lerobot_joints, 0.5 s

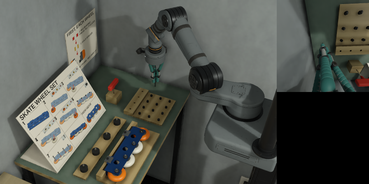R joints -7 48 61 83 -17 40 94, 544 -288 57, -1 -8 -100, -66 75 -6, 7. Torso joints 899. Base. Camera -27 1135 1304, 32 -68 -66, -90 -43 1
{"j1.pos": -7.3, "j2.pos": 47.9, "j3.pos": 60.6, "j4.pos": 82.5, "j5.pos": -17.2, "j6.pos": 39.8, "j7.pos": 93.6, "grip.pos": 6, "t1.pos": 898.9, "forward.pos": 0.0, "left.pos": 0.0, "turn_left.pos": 0.0}

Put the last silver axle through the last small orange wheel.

{"j1.pos": -13.5, "j2.pos": 51.2, "j3.pos": 51.2, "j4.pos": 96.7, "j5.pos": -15.1, "j6.pos": 34.9, "j7.pos": 81.4, "grip.pos": 0, "t1.pos": 898.9, "forward.pos": 0.0, "left.pos": 0.0, "turn_left.pos": 0.0}
